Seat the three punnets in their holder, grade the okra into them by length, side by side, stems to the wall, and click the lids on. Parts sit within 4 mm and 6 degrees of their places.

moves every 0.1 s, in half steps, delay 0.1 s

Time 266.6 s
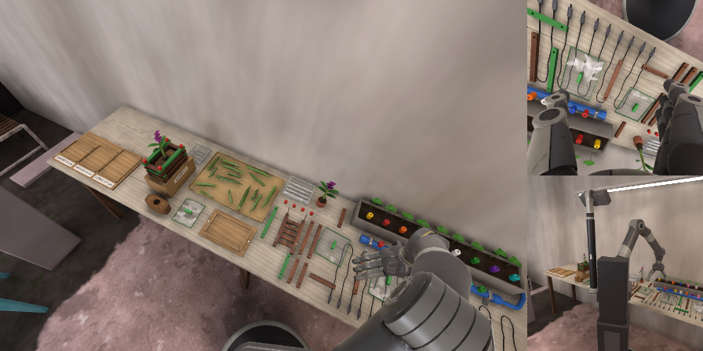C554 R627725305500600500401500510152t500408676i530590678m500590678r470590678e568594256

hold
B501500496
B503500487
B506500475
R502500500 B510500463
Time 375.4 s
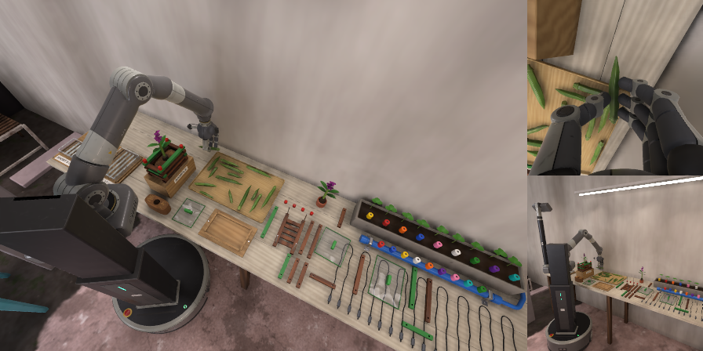C554 R437758485500600500513500599011t500481676i530514678m500515678r470516678e400622423

R384496546500472500500e454492516
R382496542500472500500e456494514
R382498536500470500500
R380498532500470502500
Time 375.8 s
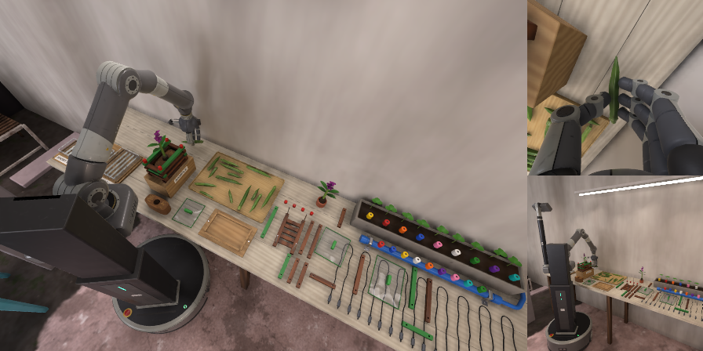C554 R411757495500600500492500600011t500481676i530514678m500515678r470516678e389620427

R378498526500472502500
R380500522500472500500
R378500516502472500500
R376500512502472500500
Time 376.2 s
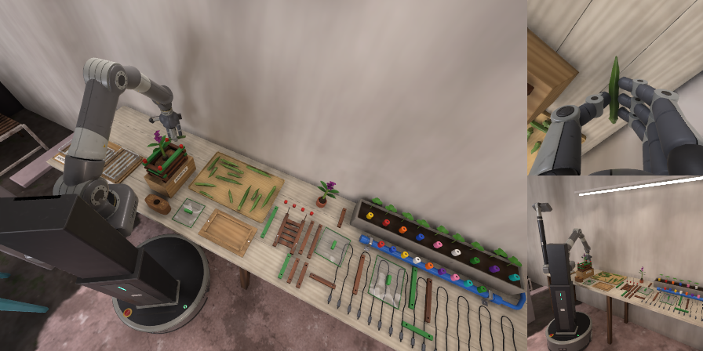C554 R381757501500600500467500594011t500481676i530514678m500515678r470516678e375619431

R376500504500470500500
R376502498500470500500
R378502492500472500500
R376502486500474502500
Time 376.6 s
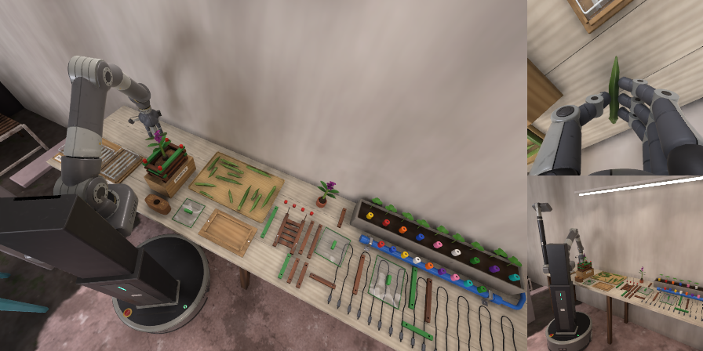C554 R357757502500600500449500586011t500481676i530514678m500515678r470516678e365619431

R378504480500474502500
R380504474500472500500
R380504468500472500500
R382506462500474500500
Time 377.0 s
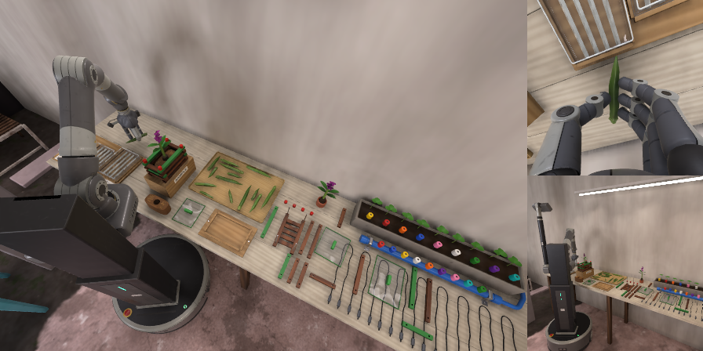C554 R326758496500600500430500571011t500481676i530514678m500515678r470516678e350619431

R386506456500476500500
R388506452500476502500
R388508446500476502500r500496498
R392510442500476500500
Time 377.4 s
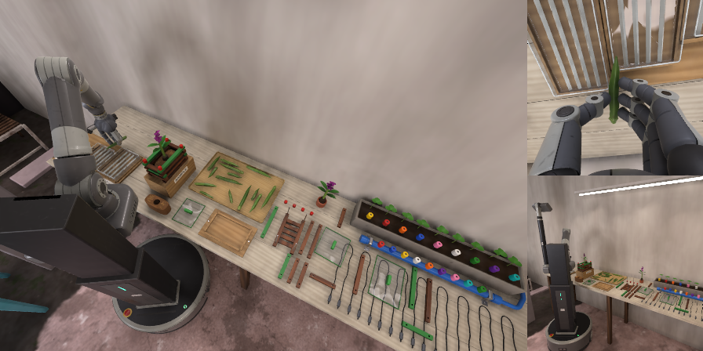C554 R304759487500600500419500558011t500481676i530514678m500515678r470516678e340619429

R398514440500478500500
R414524446500482500500
R448540466500488500500
R478550486
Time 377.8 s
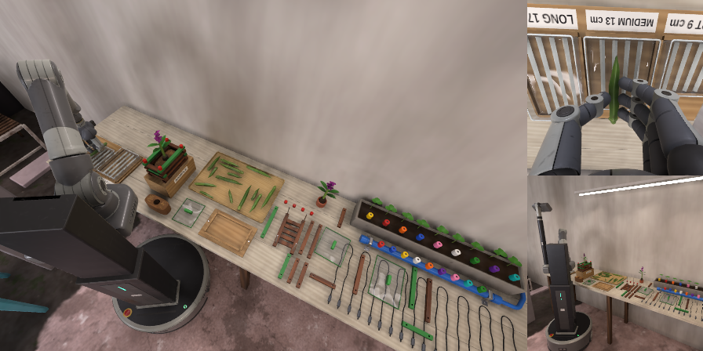C554 R282763474500600500410500544011t500481676i530514678m500515678r470516678e328621426

R496544498
R502530500
R502514498500500502500
R500502500
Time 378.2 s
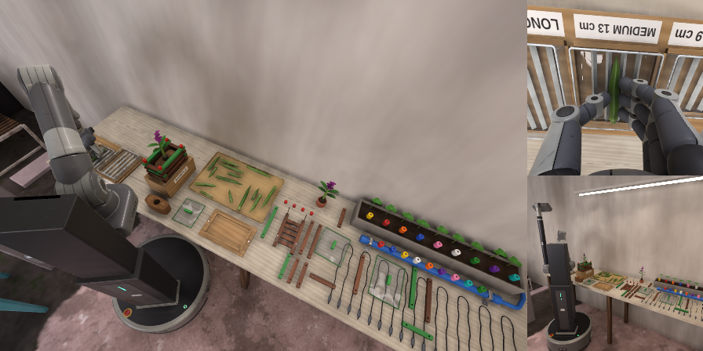C554 R279773473500600500409500542011t500481676i530514678m500515678r470516678e324627429

hold
hold
R504502500
R506502500t500504498i500497499m500498499r500497499
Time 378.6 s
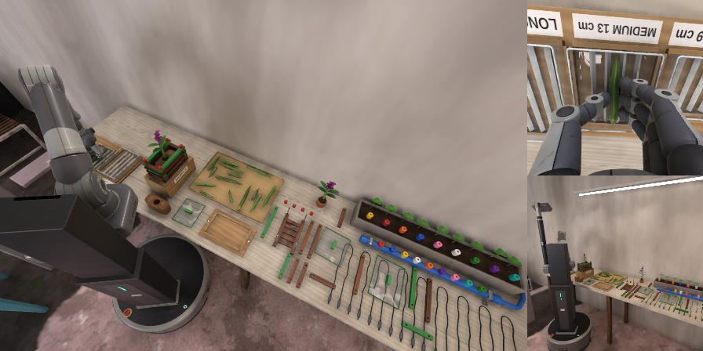C554 R279773473500600500409500542011t500481676i530514678m500515678r470516678e324627429

Rt500501500i500499500m500499500r500499500
Rt500499500i500501500m500501500r500501500
R502502500t500498500i500502500m500502500r500502500
Rt500497500i500503500m500504500r500504500
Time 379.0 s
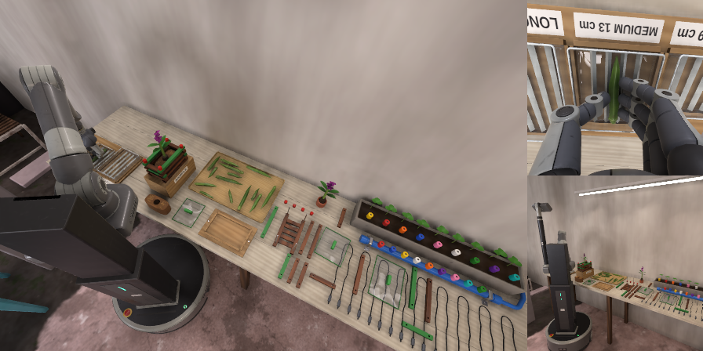C554 R280773473500600500409500542013t500479676i530515678m500516678r470517678e325627429

Rt500496500i500504500m500505500r500505500
Rt500496500i500508500m500505500
Rt500498500i500508500
Ri500504500
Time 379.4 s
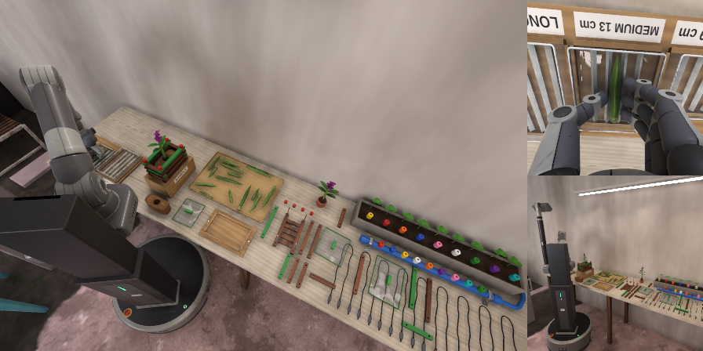C554 R280773473500600500409500542023t500475676i530522678m500521678r470521678e325627429

Ri500501500r500501500
R500496500i500499500
R500480500
R504462502500502500500t500496500i500503500m500505500r500504500
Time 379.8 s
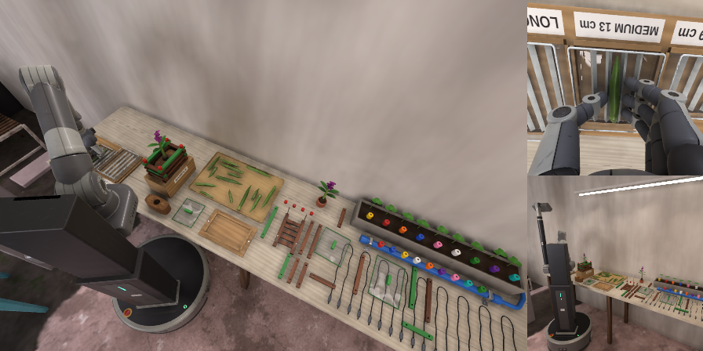C554 R280772473500600500409500542023t500475676i530523678m500522678r470522678e325627429

R518444518500504500500
R536438538500506500500
R564450560500512500500
R588470574500516500500r500501500
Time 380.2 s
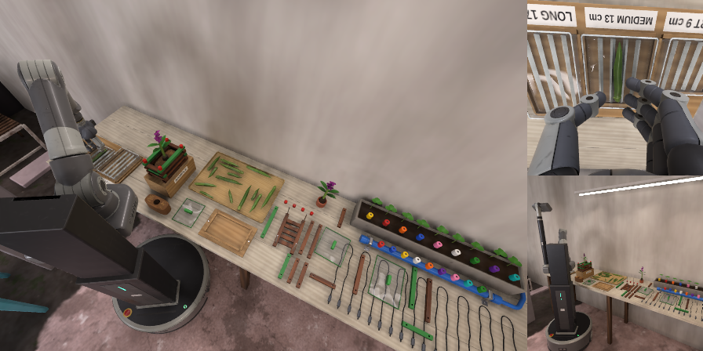C554 R285760478500600501411499546031t500472676i530526678m500526678r470526678e330621427

R604482574498518500500
R610484568498520500500
R616486554500522500500
R620488544500524498500
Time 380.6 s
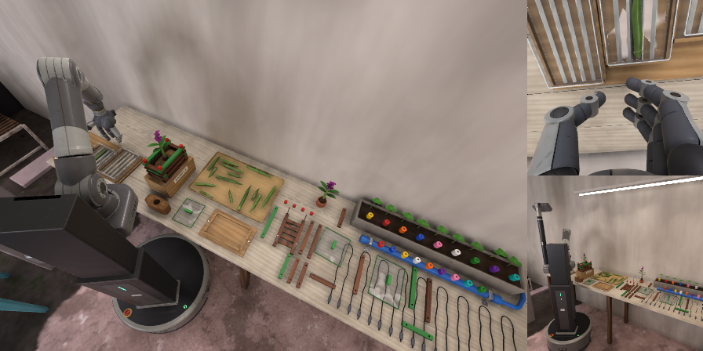C554 R312756496499600500420500560032t500471676i530526678m500527678r470526678e345620431

R622490534500524498500
R626492526500524500500
R628494516500524500500
R628494508502524500500
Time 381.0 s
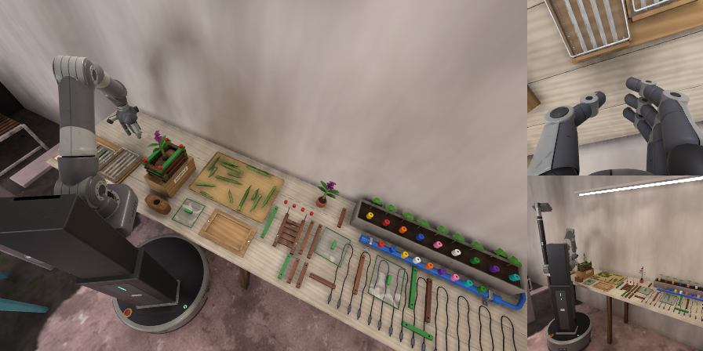C554 R336754502500600500431500573032t500471676i530526678m500527678r470527678e355619431

R628496500502526500500
R628498494500526500500
R628500488498526498500
R628502482500526498500
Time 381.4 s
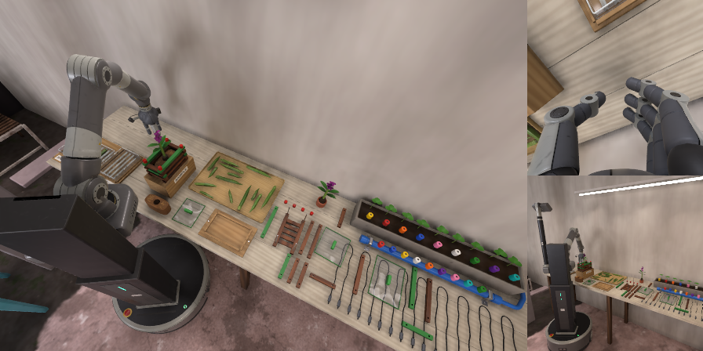C554 R364753502499600500447500585032t500471676i530526678m500527678r470527678e368617430

R626502476500524500500
R626502474500524500500
R626504470500526500500
R624506466500526500500
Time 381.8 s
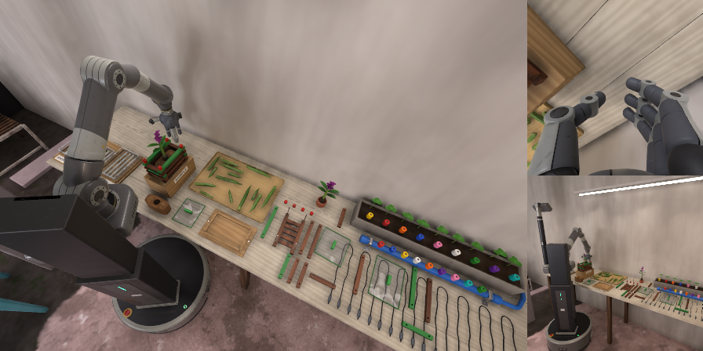C554 R396754496500600500467500594032t500471676i530526678m500527678r470527678e383616426

R622506462500524500500
R622506460500524498500
R620506458500524498500
R620508456500524500500
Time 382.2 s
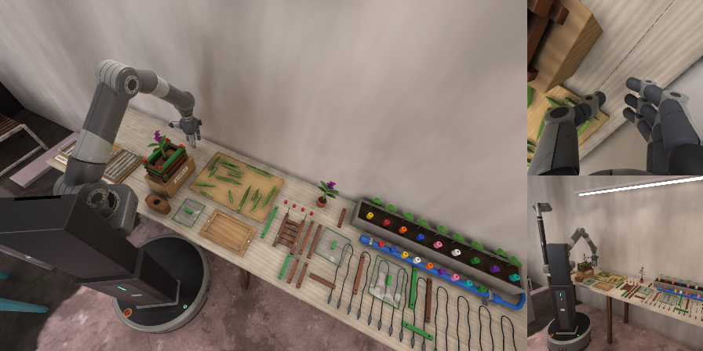C554 R424756487500600500485500599032t500471676i530526678m500527678r470527678e395618422

R622508454500524500500
R620508454500524500500
R620508454500526498500
R620508452500526498500
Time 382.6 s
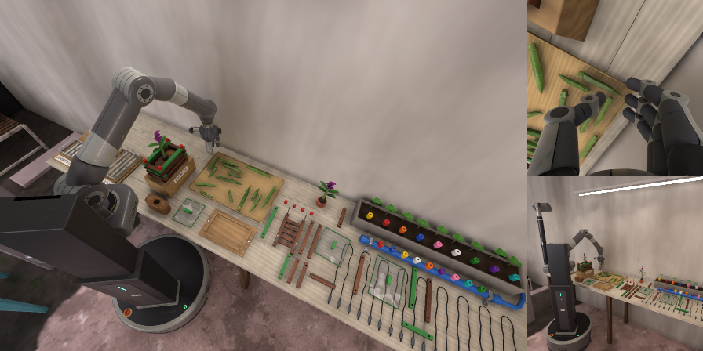C554 R451757477500600500504500600032t500471676i530526678m500527678r470527678e408622418

R618508454500524500500
R620508454500524500500
R620508454500524500500
R620508454500524498500
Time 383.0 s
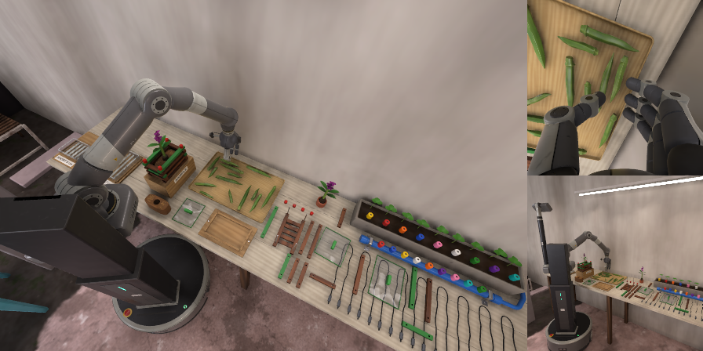C554 R477759467499600500523500597032t500471676i530526678m500527678r470527678e420630414

R620508452500524498500
R618508454500524498500
R608510458500522498500
R590514464502518500500
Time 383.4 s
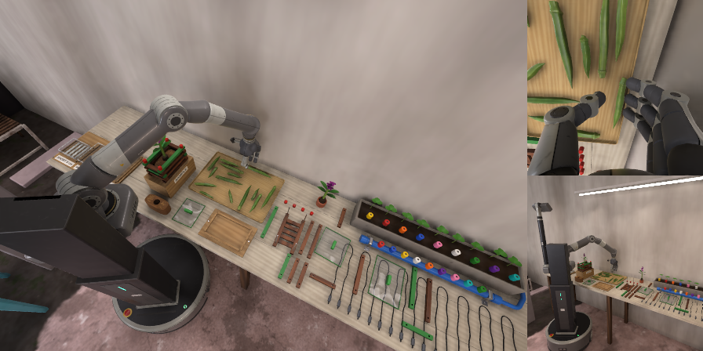C554 R501761459500600499538501592032t500471676i530526678m500527678r470527678e429639411

R556522478502512500500
R526528490
R508520498
R500506500500500498500
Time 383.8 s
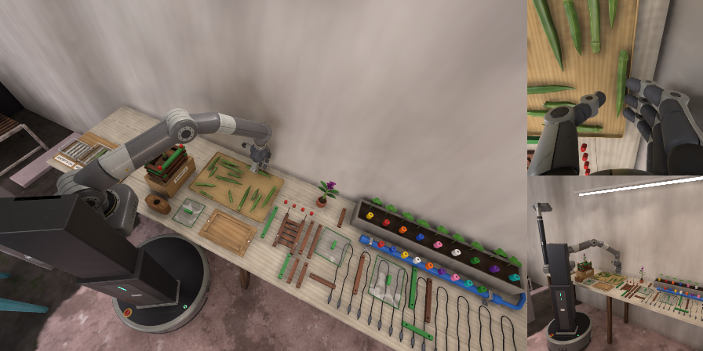C554 R511766455499600500545500589032t500471676i530526678m500527678r470527678e437652409

hold
hold
R496522500
R494540500500502500500
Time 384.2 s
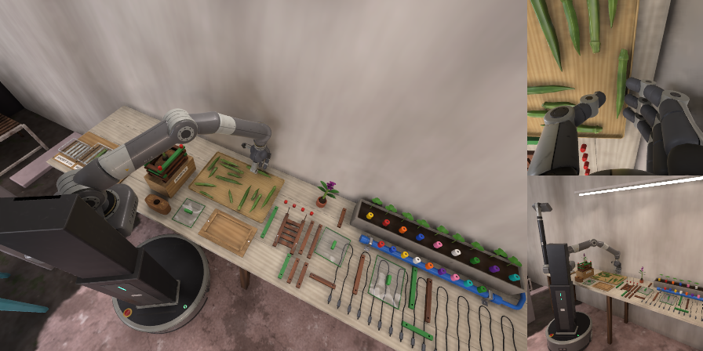C554 R512766455500600500545500589032t500471676i530526678m500527678r470527678e437651409

R496538500
R498522498
R492510486
R484502472
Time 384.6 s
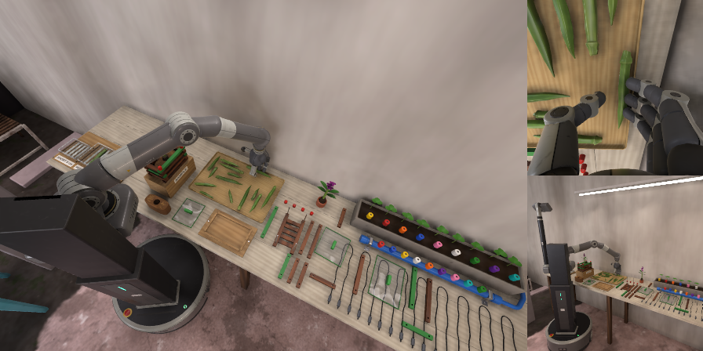C554 R510774453500600500546500589032t500471676i530526678m500527678r470527678e438654409

R480500466
R484502468
R494498488
R504494508
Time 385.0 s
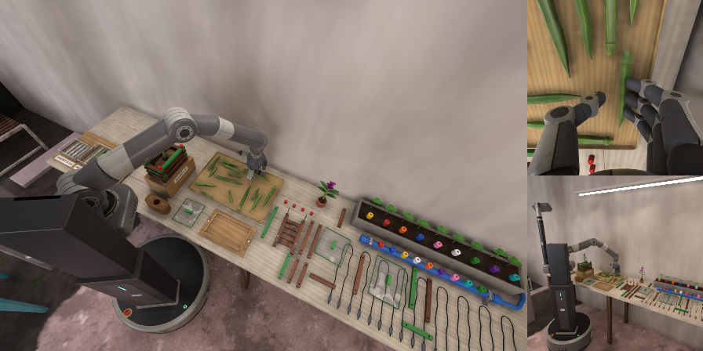C554 R507773447500600500546500589032t500471676i530527678m500527678r470527678e437648407

R508502518
R510512518
R506520510
R502520504
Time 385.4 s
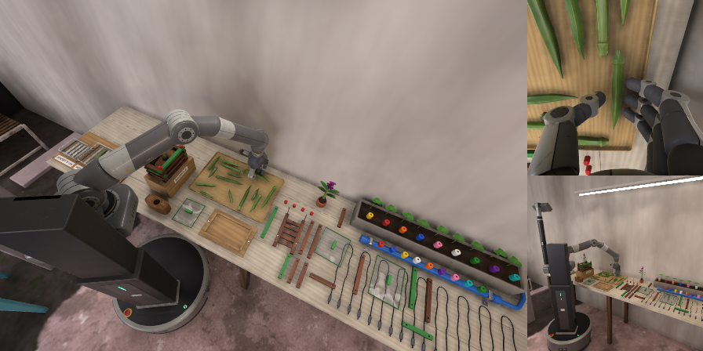C554 R509775451499600500546500589032t500471676i530527678m500527678r470527678e437652408

R500512500
hold
Rt500506500i500495500m500496500r500495500
hold
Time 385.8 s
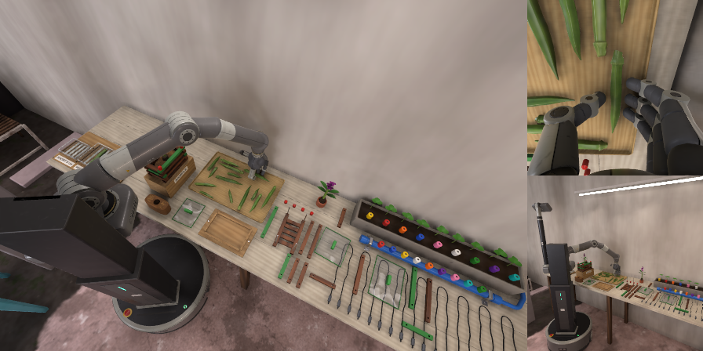C554 R509777451499600500546500589031t500472676i530526678m500526678r470526678e438654409

Ri500495500m500496500r500495500
Rt500506500i500495500m500496500r500495500
Rt500506500i500495500m500496500r500495500
Rt500506500i500495500m500496500r500495500
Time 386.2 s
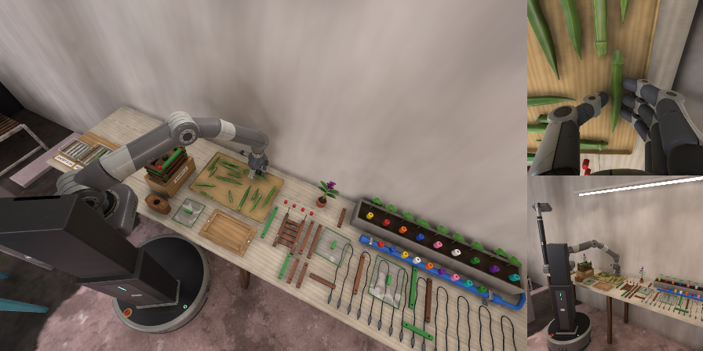C554 R509777451499600500546501589022t500477676i530520678m500522678r470520678e438654409

Rt500506500i500495500m500496500r500495500
Rt500503499i500494500m500496500r500495500
R500504502t500501499i500500499m500496500r500500499
Rm500495500r500501499
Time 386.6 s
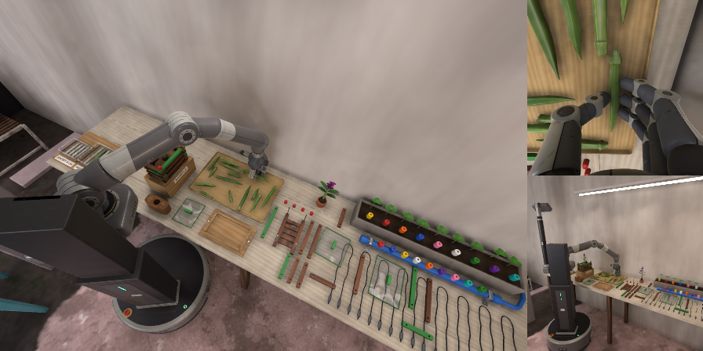C554 R509777451500600500546500589015t500479677i530516679m500516678r470516679e438654409

Ri500501499m500499500
Rt500505499i500496500r500497500
Rt500508498i500495500m500498499r500495500
Ri500495499r500495499
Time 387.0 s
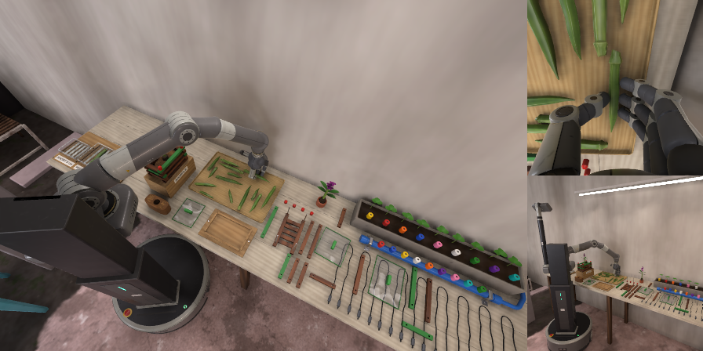C554 R509777451500600500546500589014t500480676i530516678m500516678r470516678e438654409

hold
hold
R500484500m500497499
R498462502
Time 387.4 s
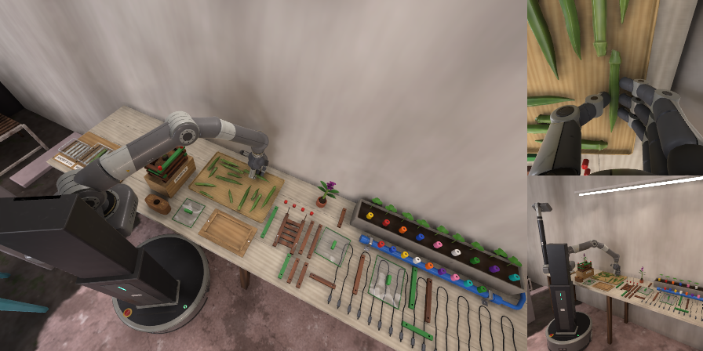C554 R509776451499600500546500589013t500480676i530515678m500516678r470516678e438654409

R490432506500502498500
R474414510500504500500
R446412524500510500500
R420422538500514500500
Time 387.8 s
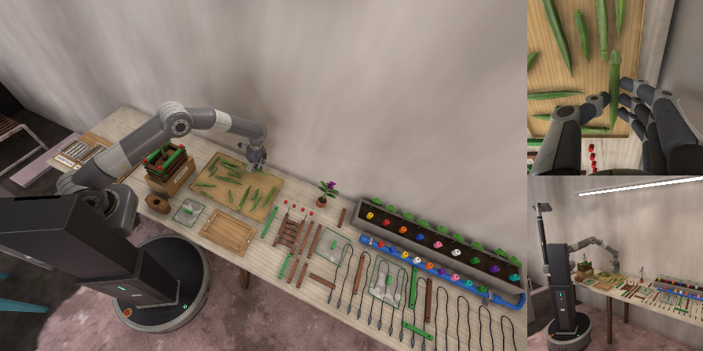C554 R503759454500600501550499587013t500480676i530515678m500516678r470516678e431638409

R404430546498518500500
R398436546498518502500e434430514
R398438546500518502500
R400438546500520502500
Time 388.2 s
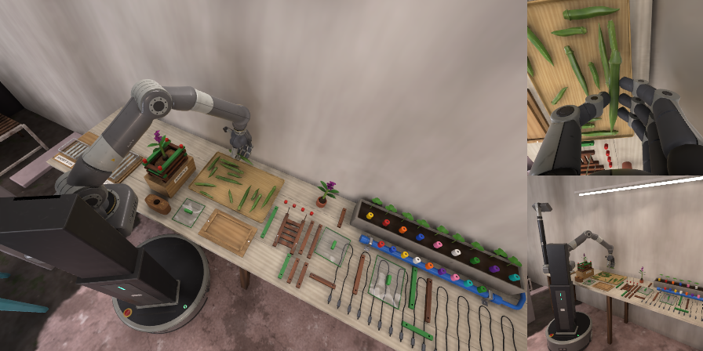C554 R481744463501600501561499579013t500480676i530515678m500516678r470516678e416621411

R398438548498520502500
R398438548498518502500
R400438546498518502500
R400440544500520500500
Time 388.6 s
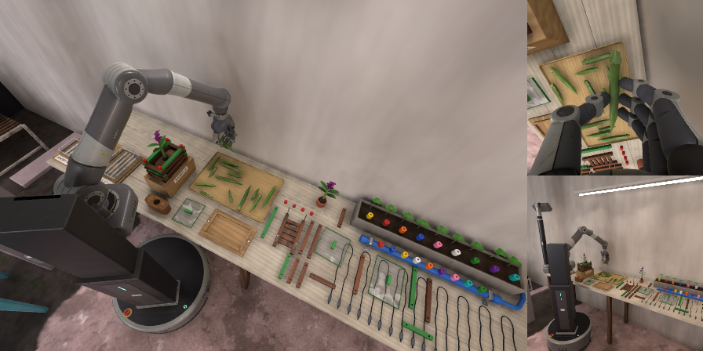C554 R459730473500600500572500569013t500480676i530515678m500516678r470516678e400610413

R396444546500520500500
R392446542498520502500
R390450540498520502500
R388454536500522502500
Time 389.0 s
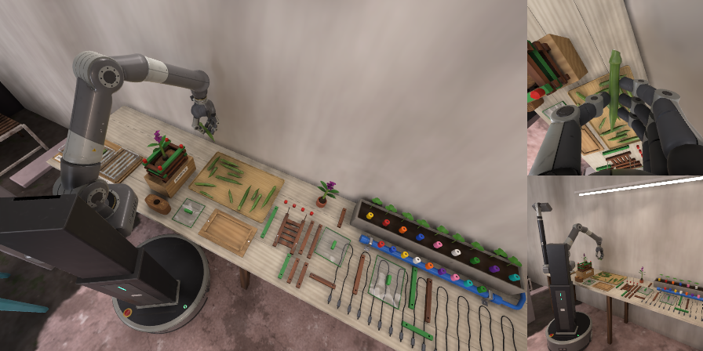C554 R438720482500600500581500559013t500480676i530515678m500516678r470516678e388604412

R386460532500524500500
R382466528500524500500
R380474526500526502500
R378482520500526502500
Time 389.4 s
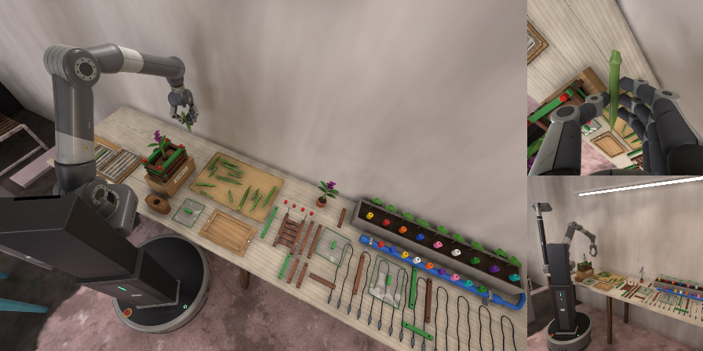C554 R408711489500600500592499540013t500480676i530515678m500516678r470516678e371598408

R378492514500528500500
R376502506498528500500
R374512500500528502500
R376522492500530502500
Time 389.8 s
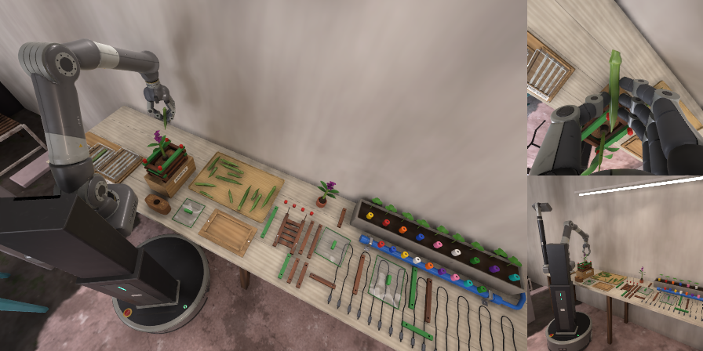C554 R381711490500600500598500520013t500480676i530515678m500516678r470516678e360595405

R382534484500530502500
R386544480500530502500
R392554472500530500500
R396560466500528500500
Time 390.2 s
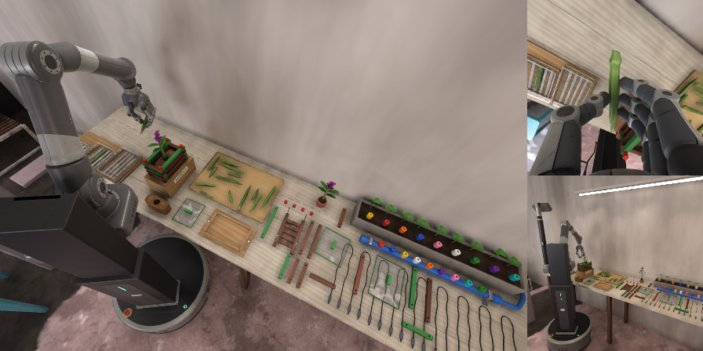C554 R355720485500600500600500496013t500480676i530515678m500516678r470516678e349595404

R402568460500528502500
R408574456500526502500e462512508
R414578454500526500500e458516510
R420582452500526500500
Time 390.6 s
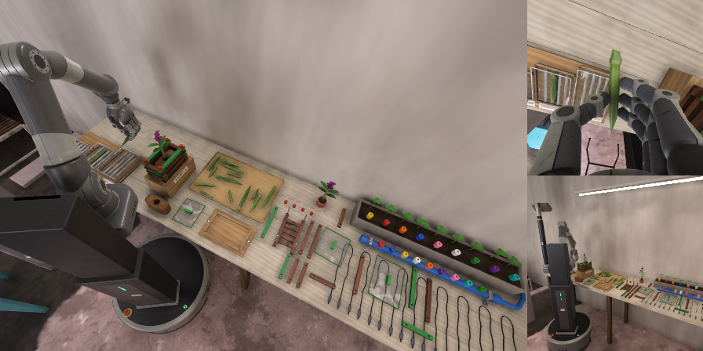C554 R335737476500600500597500476013t500480676i530515678m500516678r470516678e339598406

R424584448500524500500
R430586446502522500500
R440590450502520502500
R450590456500516502500
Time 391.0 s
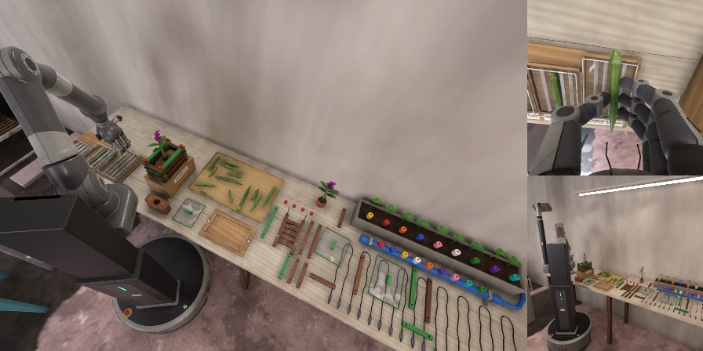C554 R319756464500600500591500459013t500480676i530515678m500516678r470516678e327605409

R470578474500510500500
R488564490t500505498i500495498
R498544496
R502528500500500502500
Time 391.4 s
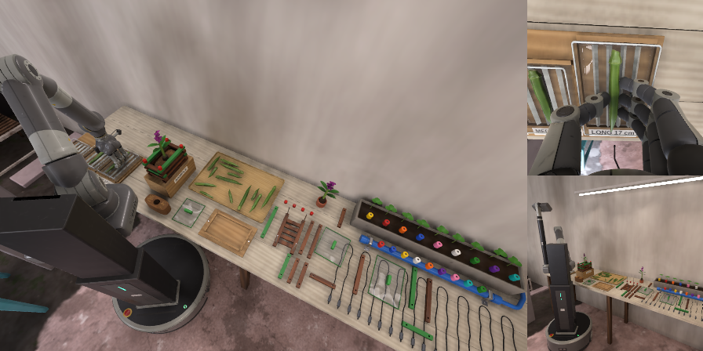C554 R315770460501600500589499455013t500480676i530515678m500516678r470516678e321613415

R500514500
hold
hold
R502502500
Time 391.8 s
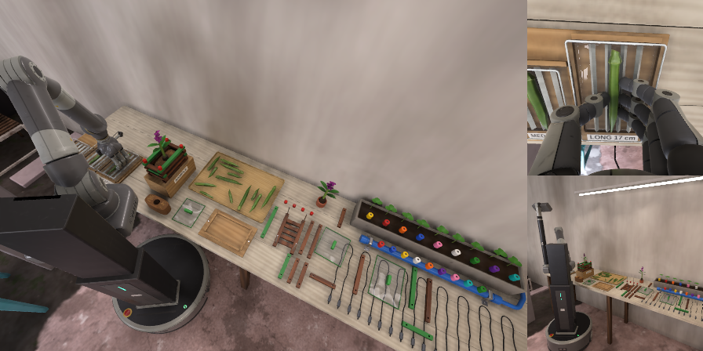C554 R315773460500600500589500455013t500479676i530515678m500516678r470516678e321615417

Rt500504499i500497499m500498499r500497499
Rt500502500i500499500m500499500r500499500
Rt500499500i500501500m500501500r500501500
Rt500498500i500502500m500503500r500503500
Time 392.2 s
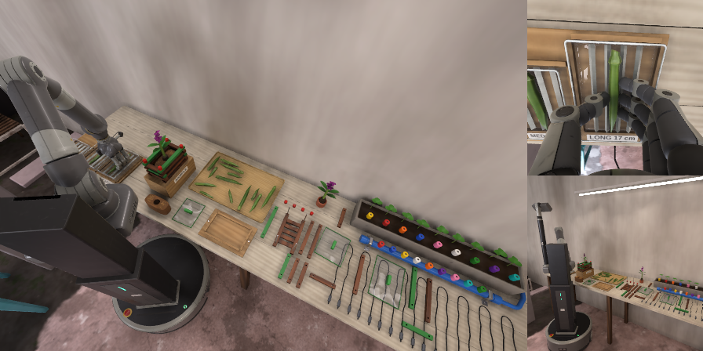C554 R315773460500600500589500455014t500479677i530515678m500516678r470516678e322615417

Rt500497500i500504500m500504500r500504500
Rt500496500i500505500m500505500r500505500
Rt500496499i500506500m500505500r500505500
Rt500498499
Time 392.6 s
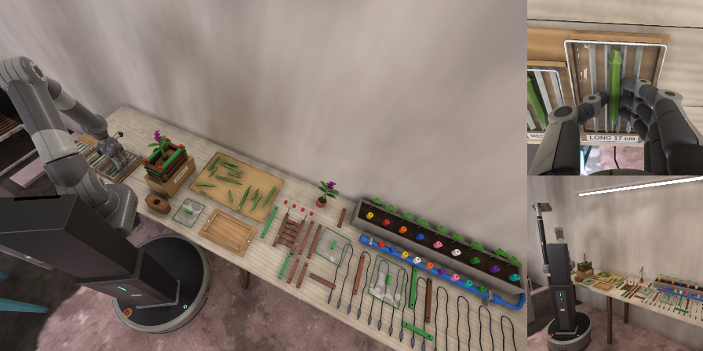C554 R315773460500600500589500455022t500475677i530519678m500520678r470520678e322615417

Rt500500499
hold
R500498500
R500482500
R504460502i500501500
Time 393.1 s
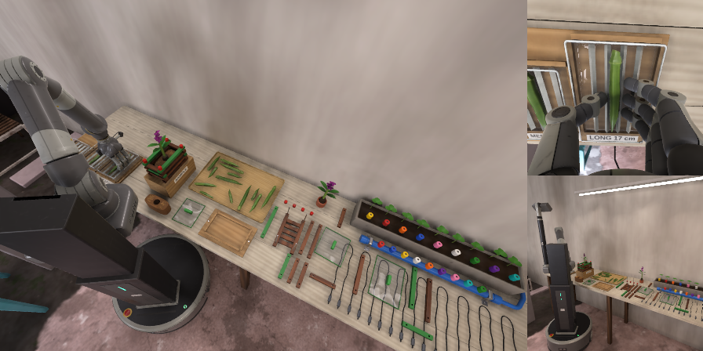C554 R315773460500600500589500455025t500475676i530523678m500523678r470523678e322614416

R518436510500498500500
R538420524500496500500
R564424544500494500500
R586434556500492500500
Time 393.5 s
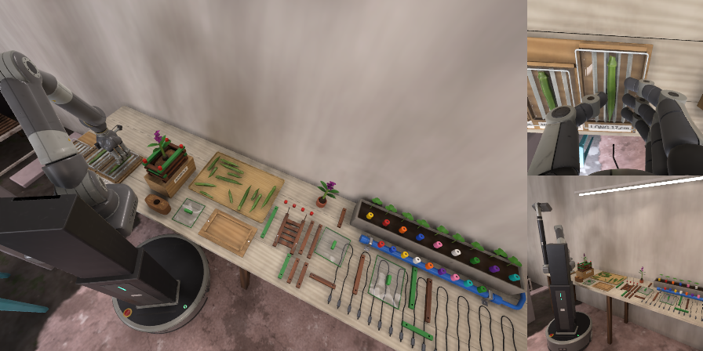C554 R319760463500600500590500457025t500475676i530523678m500523678r470523678e326607411

R598438562498490500500e566480504
R600438560498490500500e564484506
R602440556500490500500
R604442552500490498500
